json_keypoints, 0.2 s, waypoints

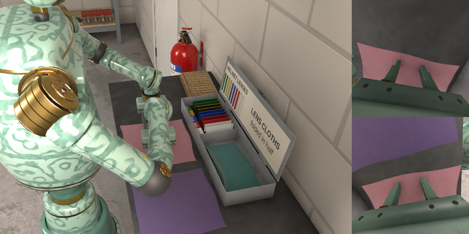R 322 4 13, 0 0 -100, -100 6 0, 50. L 337 203 13, 0 0 -100, 100 -6 0, 50. Base. Camera 154 -893 861, 20 78 -59, 97 -24 0
{"right": {"points": [322.4, 3.7, 133.2, 357.2, 1.4, 13.1, 287.2, 5.8, 13.2]}, "left": {"points": [336.9, 203.2, 133.2, 372.0, 200.9, 13.3, 302.2, 205.0, 13.1]}, "base": [0.0, 0.0, 0.000]}

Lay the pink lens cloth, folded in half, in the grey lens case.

{"right": {"points": [322.9, 3.9, 129.9, 357.4, 1.6, 9.8, 287.6, 5.9, 10.0]}, "left": {"points": [337.3, 203.4, 130.0, 372.1, 200.9, 9.9, 302.4, 205.0, 10.0]}, "base": [0.0, -0.1, 0.000]}
